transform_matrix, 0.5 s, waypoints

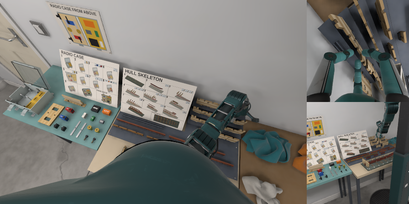R 525 -352 916, 10 -2 -99, -33 94 -5, 25, tips 0 -21 153, 18 10 152, -18 10 152. Base. Camera 98 11 1642, 52 9 -85, 16 -99 0
matrix: -0.937 -0.335 0.102 0.525 -0.338 0.941 -0.018 -0.352 -0.090 -0.051 -0.995 0.916; gripper: 0.025; thumb: 0.000 -0.021 0.153; index: 0.018 0.010 0.152; middle: -0.018 0.010 0.152
base: 0.000 0.000 0.000

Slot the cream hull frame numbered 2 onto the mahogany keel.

matrix: -0.937 -0.334 0.103 0.525 -0.338 0.941 -0.019 -0.351 -0.091 -0.053 -0.994 0.894
